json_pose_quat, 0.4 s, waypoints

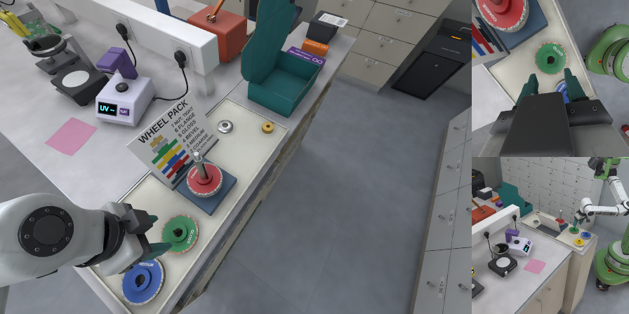R 543 372 105, 18 -18 -97, -72 -70 0, 54. Base. Head 8 60. Camera 508 205 520, 49 7 -87, 14 -99 0
{"arm": {"position": [0.543, 0.372, 0.105], "rotation": [0.049, 0.913, -0.386, 0.120], "gripper": 0.054}, "base": [0.000, 0.000, 0.000], "head": [0.140, 1.048]}

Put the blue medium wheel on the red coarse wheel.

{"arm": {"position": [0.465, 0.394, 0.083], "rotation": [0.003, 0.921, -0.389, 0.000]}}
